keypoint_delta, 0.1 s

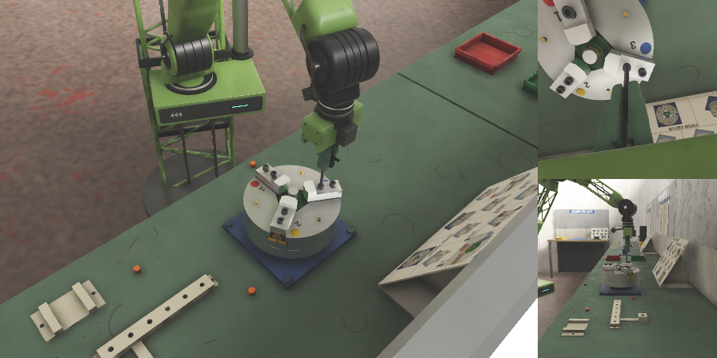R 126 646 657, 0 100 0, 74 0 67, 5. Base. Camera 838, 2 72 70, 100 -2 0

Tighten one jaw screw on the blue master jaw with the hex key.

R500495500506500502494500498 B500500500
